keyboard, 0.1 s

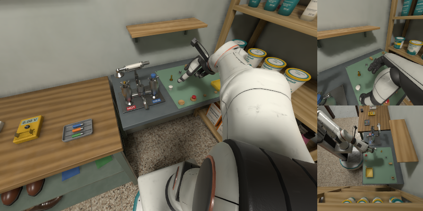R 140 406 580, -51 81 29, 49 1 87, 87, tips 22 12 177, 33 120 178, 9 121 178, -14 57 94, -30 55 85. Base. Head -17 49. Camera 1416, 0 75 66, 100 0 0

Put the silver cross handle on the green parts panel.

> a21 r10 w7 k1 l2 x19 thumb 0 3 0 index 0 -4 0 middle 0 -4 0
